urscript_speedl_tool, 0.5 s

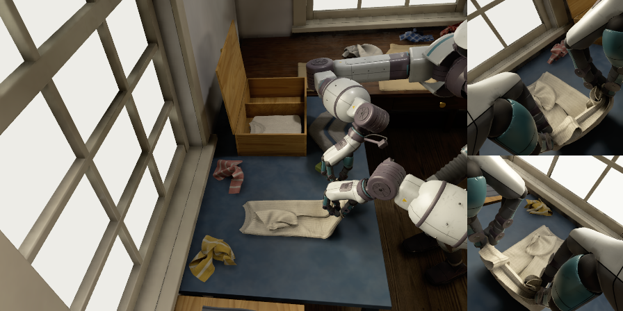R 253 1008 933, 2 99 -11, -99 1 -13, 0, tips 22 45 154, 29 65 155, 5 63 155. L 236 1003 798, 3 99 11, 93 1 -38, 0, tips 19 -44 154, 25 -64 155, 5 -62 153. Base. Camera 1156, -8 67 74, 99 11 0

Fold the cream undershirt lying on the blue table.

speedl(in_tool([-0.034, 0.157, -0.047, 0.11, 0.09, 0.14]), a=5) # right
rq_move(255) # right
set_thumb([0.000, 0.000, 0.000]) # right
set_index([0.000, 0.000, 0.000]) # right
set_middle([0.000, 0.000, 0.000]) # right
speedl(in_tool([-0.040, -0.156, -0.047, -0.11, 0.09, -0.13]), a=5) # left
rq_move(255) # left
set_thumb([0.000, 0.000, 0.000]) # left
set_index([0.000, 0.000, 0.000]) # left
set_middle([0.000, 0.000, 0.000]) # left
set_base([0.000, 0.000, 0.000])
